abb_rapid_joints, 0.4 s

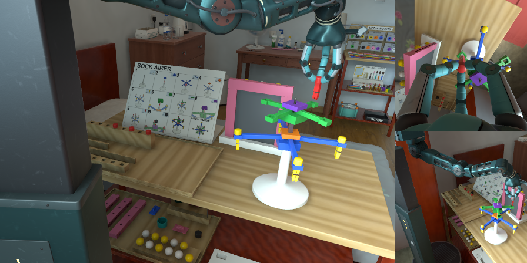R joints 75 67 42 31 -75 136, 311 -616 1133, 8 -6 -99, -86 49 -10, 14, tips 0 -15 151, 15 8 152, -13 7 151. Torso joints 771. Base. Camera -529 -294 1340, 91 1 -42, 3 -100 3
MoveAbsJ [74.9,66.9,42.1,31.1,-75.1,135.6], vmax, fine, tool0;
g_MoveTo 14.5;
Set_thumb [0.0,-15.2,151.0];
Set_index [14.5,8.4,151.5];
Set_middle [-12.6,7.3,151.1];
Set_torso [770.7];
Set_base [0.0,0.0,0.0];

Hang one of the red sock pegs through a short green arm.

MoveAbsJ [73.6,66.4,42.4,28.7,-74.9,135.2], vmax, fine, tool0;
g_MoveTo 0.6;
Set_thumb [0.0,-4.4,146.0];
Set_index [-2.3,-1.5,140.8];
Set_middle [3.2,-1.6,142.0];
